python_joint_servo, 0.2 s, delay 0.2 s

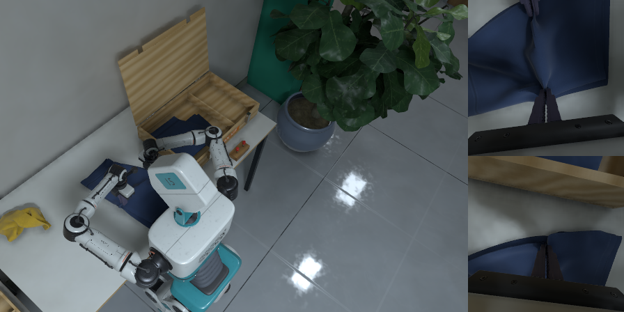R joints 81 43 -83 103 -97 92 146, 458 -189 821, 0 0 -100, -100 -6 0, 4. L joints 101 13 -104 90 101 -79 -13, 447 15 847, -1 1 -100, -100 -5 1, 5. Torso joints 285. Base. Camera -321 504 2528, 26 -52 -82, -78 -61 13
right.servo_j([1.412, 0.745, -1.456, 1.791, -1.686, 1.605, 2.553])
right.gripper.move(0.004)
left.servo_j([1.757, 0.230, -1.816, 1.575, 1.760, -1.379, -0.219])
left.gripper.move(0.005)
torso.move(0.285)
base.move(0.000, 0.000, 0.000)

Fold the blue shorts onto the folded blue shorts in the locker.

right.gripper.move(0.044)
left.gripper.move(0.000)
